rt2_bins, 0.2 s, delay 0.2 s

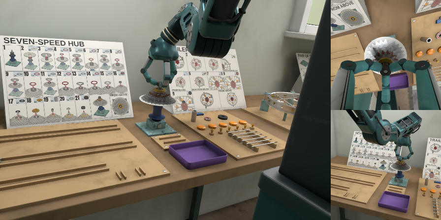R 563 -165 147, 0 -1 -100, -70 -71 1, 19, tips 0 -18 135, 15 9 136, -15 9 135. Base. Camera -198 317 367, 79 -53 -32, -52 -84 11

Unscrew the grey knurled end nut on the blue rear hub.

0 129 127 127 127 129 200 248 128 128 128 128 128 128 128 128 128 128 128 128
